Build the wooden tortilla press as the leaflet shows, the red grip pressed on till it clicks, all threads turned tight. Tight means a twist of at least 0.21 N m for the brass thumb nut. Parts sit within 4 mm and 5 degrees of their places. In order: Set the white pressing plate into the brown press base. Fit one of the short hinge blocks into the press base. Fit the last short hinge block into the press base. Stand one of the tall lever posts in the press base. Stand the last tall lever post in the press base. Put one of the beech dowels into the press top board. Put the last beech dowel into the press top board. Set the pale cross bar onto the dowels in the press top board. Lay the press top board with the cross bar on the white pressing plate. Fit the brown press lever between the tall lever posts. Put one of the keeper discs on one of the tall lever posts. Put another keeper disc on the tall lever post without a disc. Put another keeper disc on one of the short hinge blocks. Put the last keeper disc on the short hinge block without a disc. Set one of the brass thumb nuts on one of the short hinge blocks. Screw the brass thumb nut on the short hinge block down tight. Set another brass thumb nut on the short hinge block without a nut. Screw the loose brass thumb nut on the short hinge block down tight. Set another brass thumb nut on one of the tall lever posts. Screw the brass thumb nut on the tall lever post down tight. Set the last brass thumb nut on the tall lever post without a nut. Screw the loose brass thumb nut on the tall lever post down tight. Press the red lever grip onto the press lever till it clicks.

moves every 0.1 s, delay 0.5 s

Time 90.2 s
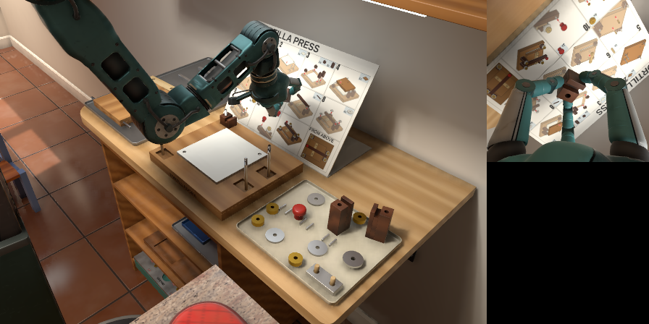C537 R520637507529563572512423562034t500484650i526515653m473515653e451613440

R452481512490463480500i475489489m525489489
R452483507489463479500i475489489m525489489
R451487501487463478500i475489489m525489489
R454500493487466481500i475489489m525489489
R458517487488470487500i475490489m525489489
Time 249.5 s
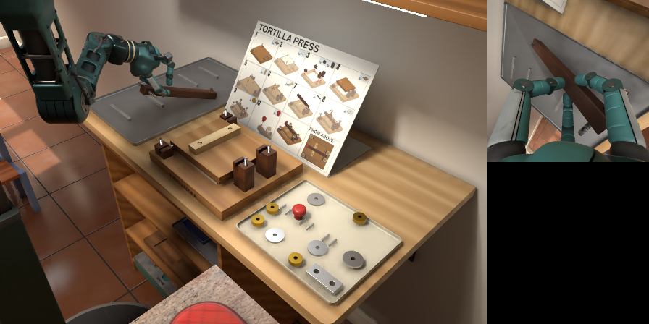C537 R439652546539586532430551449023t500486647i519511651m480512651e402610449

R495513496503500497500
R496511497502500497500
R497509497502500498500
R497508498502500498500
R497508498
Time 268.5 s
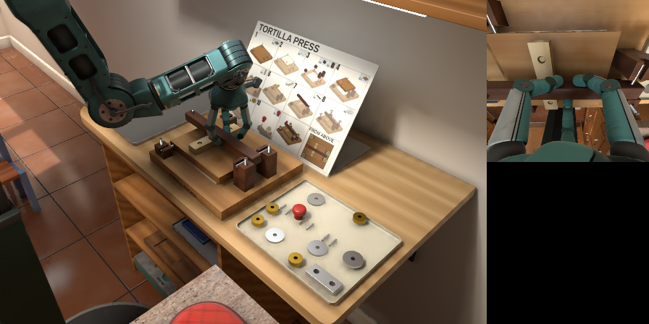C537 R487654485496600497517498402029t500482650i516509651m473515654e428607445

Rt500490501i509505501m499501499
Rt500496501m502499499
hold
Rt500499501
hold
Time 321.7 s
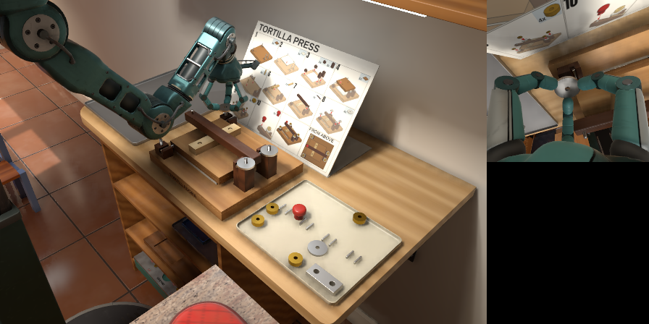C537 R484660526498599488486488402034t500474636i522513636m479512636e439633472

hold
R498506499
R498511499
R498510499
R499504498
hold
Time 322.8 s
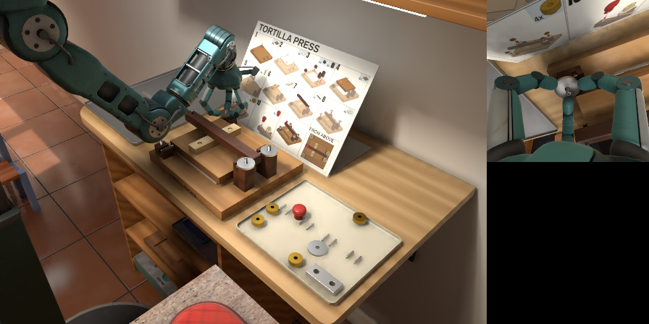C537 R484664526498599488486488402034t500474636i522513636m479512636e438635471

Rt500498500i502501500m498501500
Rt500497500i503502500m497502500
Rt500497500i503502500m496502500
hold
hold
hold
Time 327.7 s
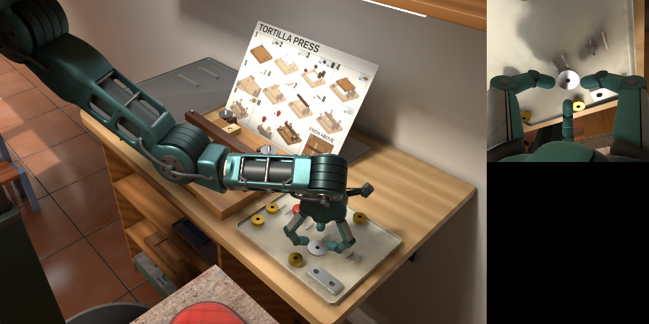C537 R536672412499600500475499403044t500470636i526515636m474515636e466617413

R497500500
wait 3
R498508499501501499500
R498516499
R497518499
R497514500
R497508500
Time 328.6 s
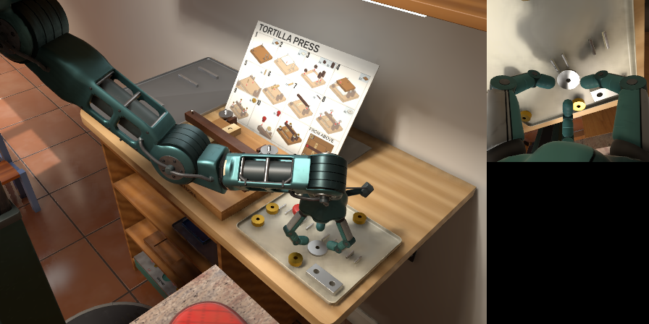C537 R536672412499600500475499403044t500470636i526515636m474515636e466618413

hold
hold
R498501500i498499500m502499500
R498502500t500503500i496498500m504498500
hold
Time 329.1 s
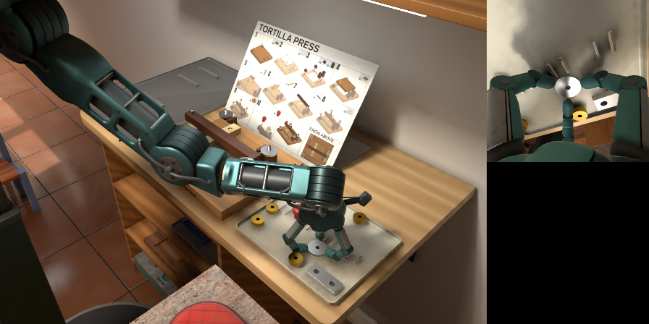C537 R536678412500600500474500404044t500470636i526515636m474515636e466618413

R497502500t500501501i496498501m504498501
Ri500500501m499500501
Rt500502499i498499499m502499499
Rt500505498i495497497m505497497
R497501499t500506497i492496496m507496496
R498496499t500504498i494497497m505497497
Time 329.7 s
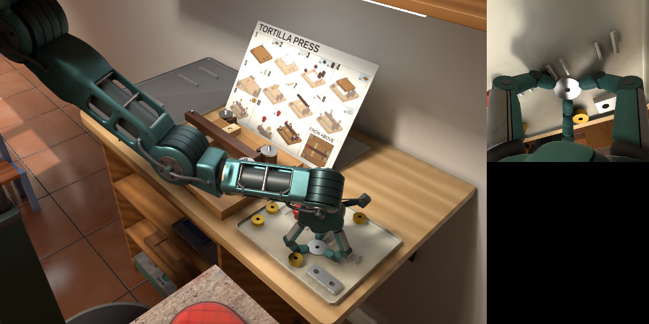C537 R536679412500600500474500403038t500471636i523513636m477513636e466618413

R498491499t500502499i497498499m502499499
R498488499m503498499
R498489500i497498498
Rt500504499i495497498m505497498
hold
hold
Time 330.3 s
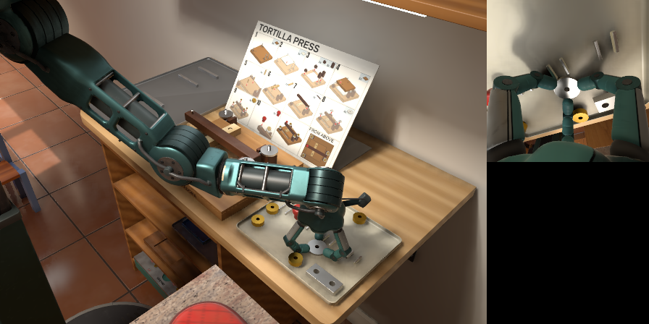C537 R536678412500600500474500403035t500473636i522512635m478513635e466618413

hold
R498497499
R497491500e508484506
R497482500e508475506
R497476500e508469506
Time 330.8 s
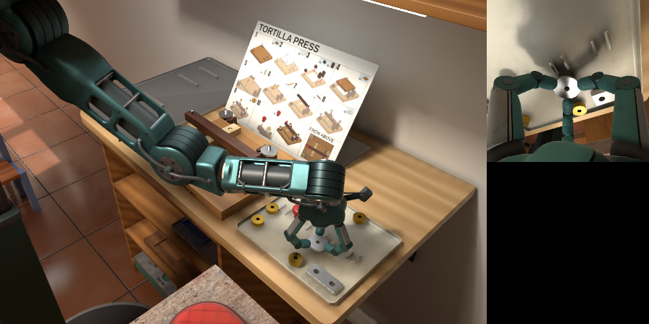C537 R536674412500600500474500403035t500473636i521512636m478513636e466618413

R497473499e509469506
R498473499e509469506
R498475500e509470506
R498481500e509470506
R498489500e508474506
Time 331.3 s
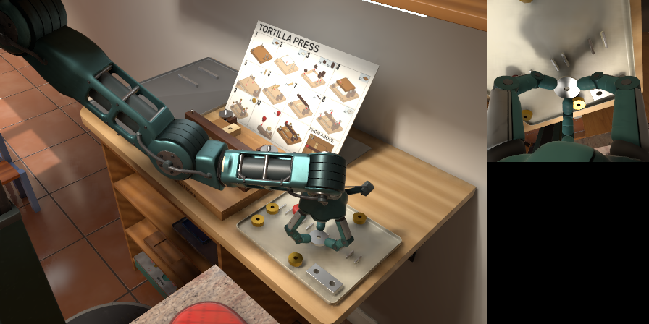C537 R536669412500600500474500403035t500473636i521512636m478513636e465615413

hold
hold
hold
hold
R498498499
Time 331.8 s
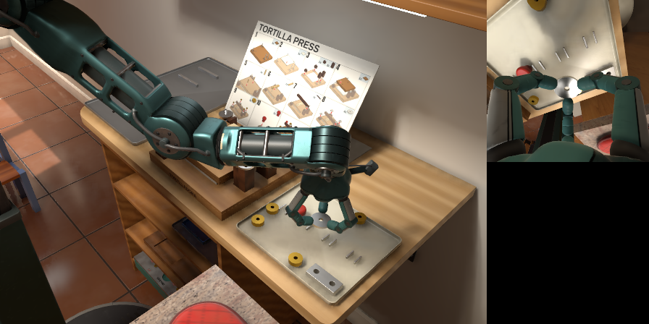C537 R536657412500600500474500403035t500473636i521512636m478513636e465603413

R499492500499501498500
R500484500498501495500
R500475501497501492500
R500469502497502490500
R497465503496502490500
R494466506496502490500t500505497i494496496m506496497
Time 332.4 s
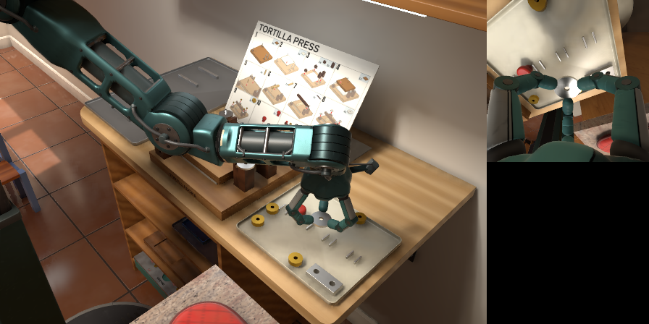C537 R536657412500600500474500403035t500473636i521512636m478513636e465601413

R490473516497500491500t500506497i493496496m507495497
R488482528499499493500i492495496m508495496
R488494541500497496500
R488503550501496498500
R487509554502495499500t500505498i495497497m505496497
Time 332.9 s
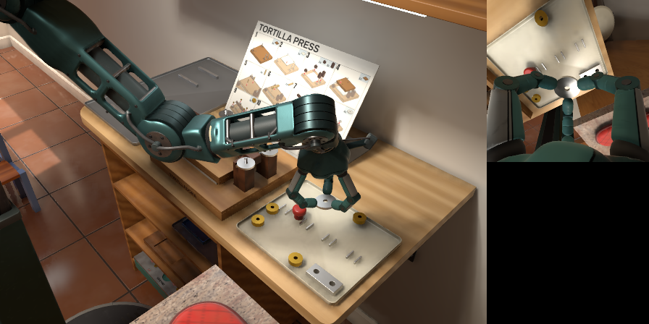C537 R537644413514599494471499404035t500473636i521512636m478513636e461607415

R486509554502495499500
R482508553503495500500m505496497
R479507552503495500500m505496497
R476506551503494499500
R473506550503494499500
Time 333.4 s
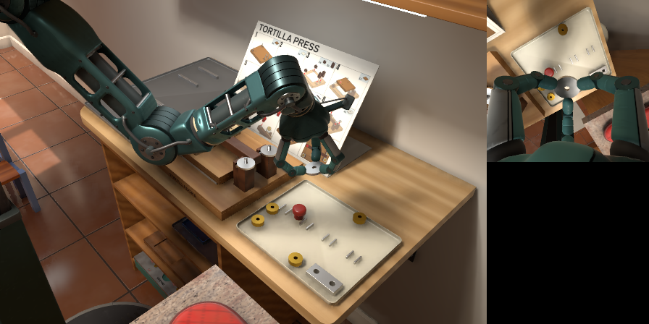C537 R532636429525596493474499403034t500473636i521512636m478513636e455615424

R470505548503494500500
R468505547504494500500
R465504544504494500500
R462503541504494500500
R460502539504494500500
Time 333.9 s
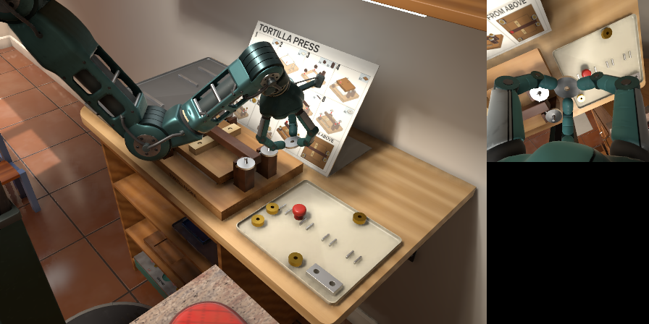C537 R523640457527596498483503402034t500473637i521512636m478513636e447621436

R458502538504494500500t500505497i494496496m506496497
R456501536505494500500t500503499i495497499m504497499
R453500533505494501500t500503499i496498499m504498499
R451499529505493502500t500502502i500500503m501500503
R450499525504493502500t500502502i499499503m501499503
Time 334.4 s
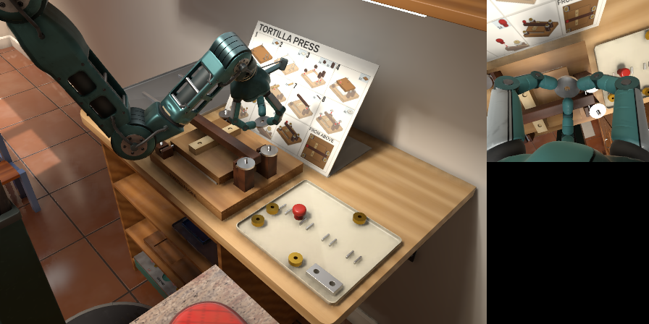C537 R507642482527596506493508401034t500473637i521512636m478513636e435627444

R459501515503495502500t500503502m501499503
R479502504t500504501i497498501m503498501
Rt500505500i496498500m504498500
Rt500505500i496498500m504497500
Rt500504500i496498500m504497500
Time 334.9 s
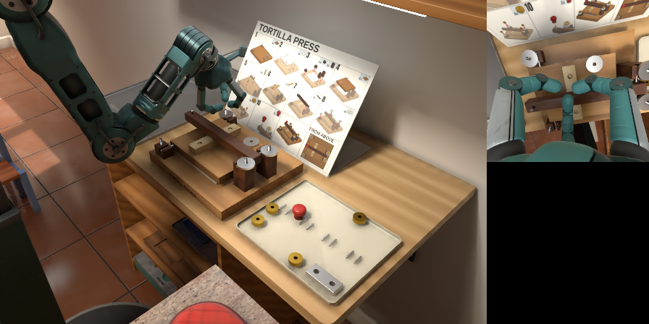C537 R484642501526595516504516401018t500480634i514508633m486508634e422631446

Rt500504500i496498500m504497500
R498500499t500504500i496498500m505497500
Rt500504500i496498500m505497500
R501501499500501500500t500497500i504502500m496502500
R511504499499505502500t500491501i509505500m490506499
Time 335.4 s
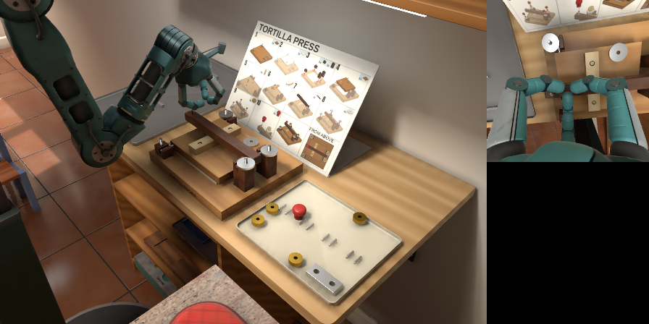C537 R474642505523595520508518402010t500486636i511506636m489506637e416632445

R524507499499510504500t500485501i513508499m486508499
R537510498498515506500t500483501i516509500m484509500
R545513496497519508500t500486501i513508500m487508500
R547516489496523510500
R542518481496527511500t500496500
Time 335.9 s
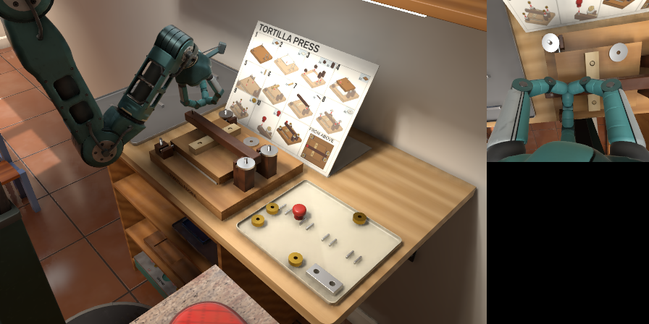C537 R474642505523595519508518402001t500490637i508505637m493504638e416632445

R530518473496527510500t500499499
R519517469496524509500t500500498
R510512474497518507500t500500499
R505508482498512504500
R502505490499507502500
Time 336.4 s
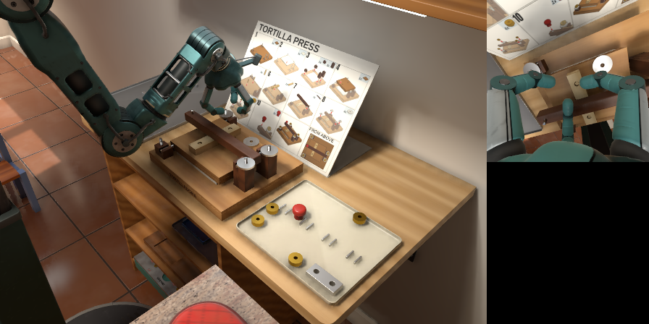C537 R492648503514599509478512403044t500469638i526515637m474515636e428628450

R500503494
R499501496
R499501497500500500500
hold
hold
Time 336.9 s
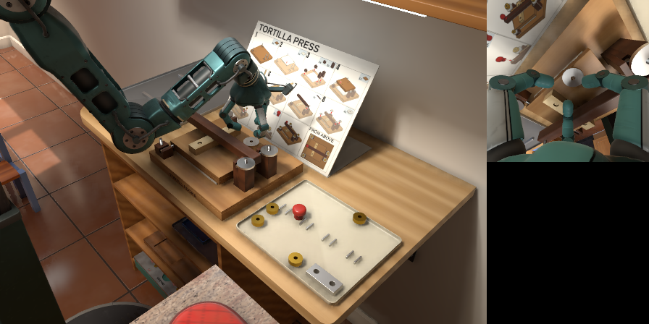C537 R502655491501600501443501418047t500468637i528516637m472516636e434626450

hold
R499505499
R499510499500501500500
R498513499
R499513499500500500500
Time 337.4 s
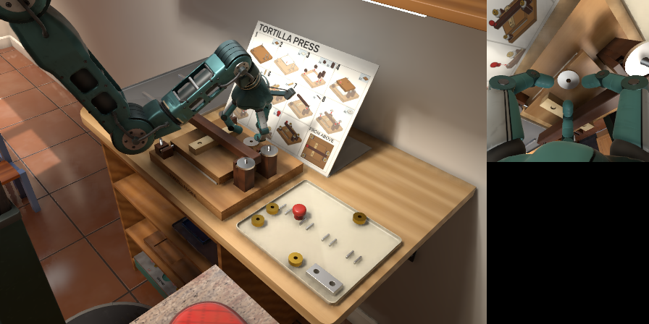C537 R503656490500600500441500419047t500468637i528516637m472516636e434626449

R499512498
R499510498
R499507498
hold
hold
hold
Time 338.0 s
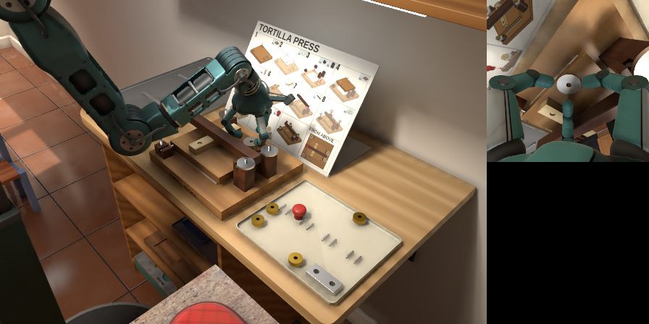C537 R503660490500600500440500420047t500468637i528516637m472516636e433627449

hold
hold
Ri502501501
hold
hold
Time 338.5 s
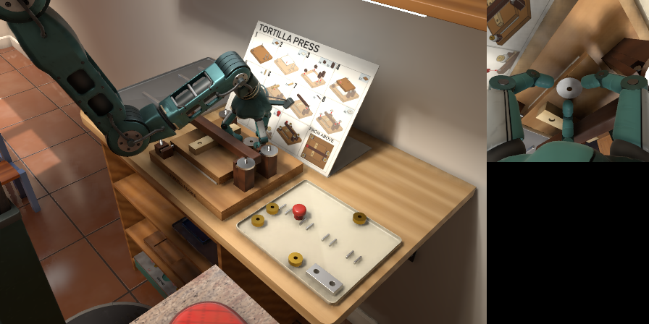C537 R503663490500600499441500420047t500468637i527516636m472516636e432627449

Ri502501500
R499502498t500505500i496498500m504498500
R499502499
Ri496497500m504498500
R499500499t500505500i495497500m504498500
Ri500500499m500500501
Rt500504500i501501500m499500500
Rt500500499i497498498m503498498
Rt500500498i494497498m506497497
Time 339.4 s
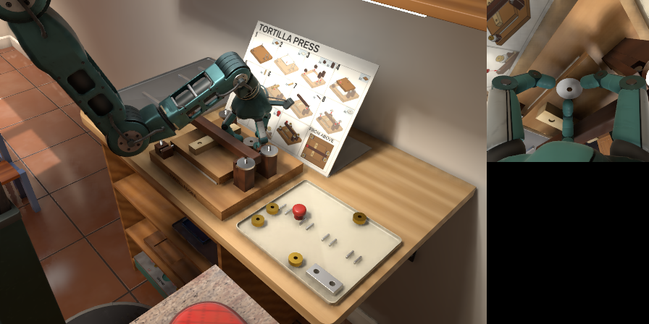C537 R502663490500600499440500420041t500471637i525514637m475515636e432628448

R499499499
R499497499t500502499
R499494499t500503499i495497498m505497498
R499492499t500504498i494496497m506497497
R499489499m506496497
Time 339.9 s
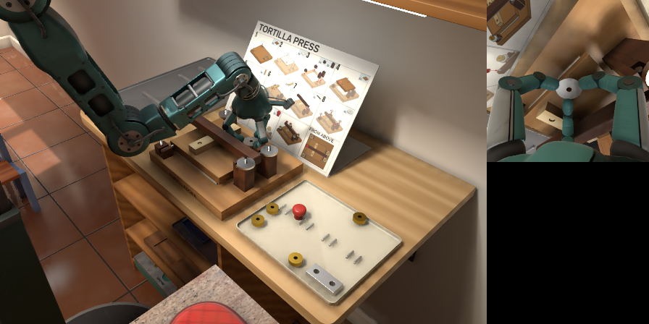C537 R503663490500600500440500420036t500476637i523513636m476514637e432628448

R499487499i493496496
R499485499
R499483499t500505498m507496496
R499484499i493495496
R499487498m507495496
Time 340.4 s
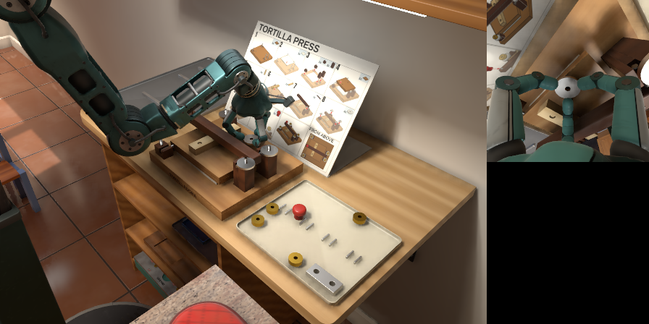C537 R502661490500600500441500420034t500474636i522513636m478513636e432627449

R499491498t500505497i492495495m507495496
R499495499m507495496
R499497499i492495495m507495496
Ri492494495m508495496
Ri492494495m508494495
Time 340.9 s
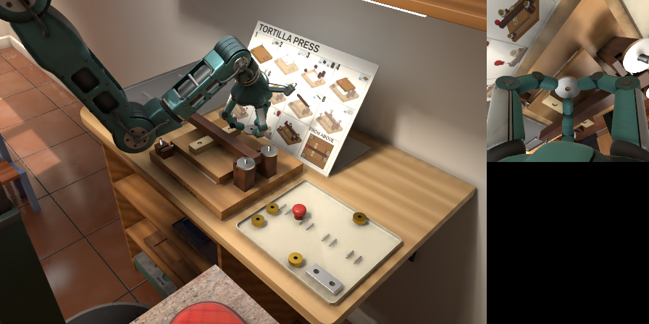C537 R502653490500600500441500420034t500474636i522513636m478513636e435626450

hold
Rt500506497i492494495m508494495
Ri491494495m508494495
Ri491494495m508494495
R499501498i491494495m508494495
